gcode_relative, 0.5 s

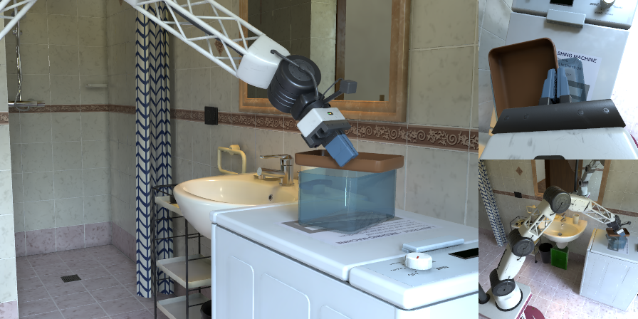R 811 -756 995, 24 -62 -74, -93 -36 0, 3. Camera 96 -1581 1119, 49 86 -12, 87 -50 0

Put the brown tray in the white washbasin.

G91 G1 X-0.4 Y0.3 Z28.0 A0.0 B0.0 C0.0 S0.0
